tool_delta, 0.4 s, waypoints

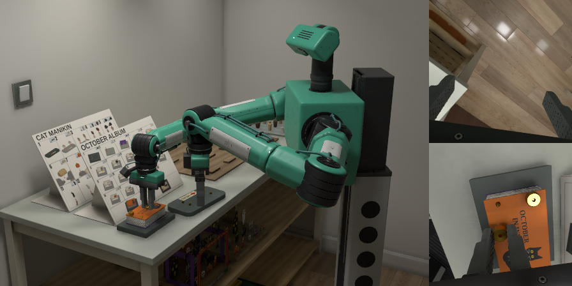R -220 789 1706, 0 100 0, -87 0 49, 17. L -39 625 1431, 0 100 0, 2 0 -100, 110. Base. Camera 876, 0 32 95, 100 0 0

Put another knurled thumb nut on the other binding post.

R523501500500501500494 L500499500
